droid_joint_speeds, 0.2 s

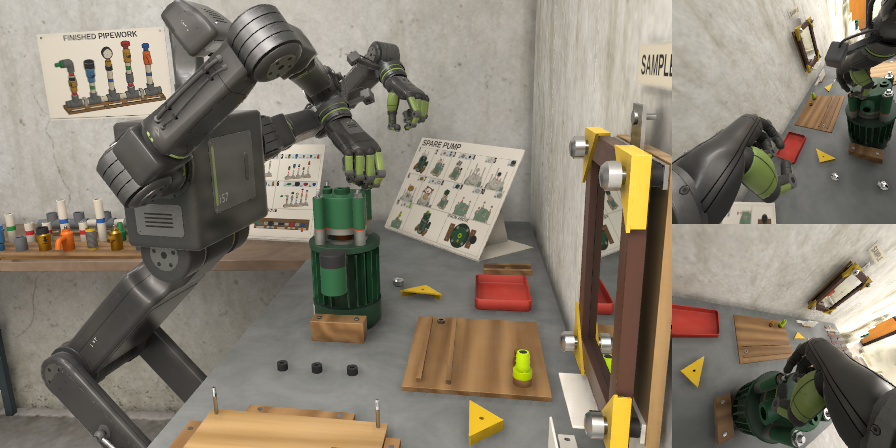R joints 128 0 -98 107 99 -99 134, 359 45 258, 0 0 -100, 84 -54 -1, 8, tips 18 31 106, 18 63 108, 6 44 73, -10 39 63, -22 40 56. L joints 114 86 -79 115 118 -75 4, 371 297 337, 0 -26 -97, -82 55 -15, 8, tips 18 -30 106, 18 -64 108, 6 -44 74, -10 -40 66, -22 -39 60. Torso joints 325. Base. Camera 724 -1034 487, -36 90 -25, 93 36 -5

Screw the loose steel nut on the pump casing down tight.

[-0.22, 0.74, 0.19, 0.77, -0.91, 0.88, -1.74, 0.92, 0.000, 0.000, 0.000, 0.000, 0.000, 0.000, 0.000, -0.003, 0.005, 0.000, 0.003, 0.006, 0.000, 0.000, 0.000, 0.00, 0.00, 0.00, -0.01, 0.00, 0.00, -0.01, 0.91, 0.000, 0.000, 0.000, 0.000, 0.000, 0.000, 0.000, 0.000, 0.000, 0.000, 0.000, 0.000, 0.000, 0.000, 0.000, 0.000, 0.000, 0.000, 0.00]
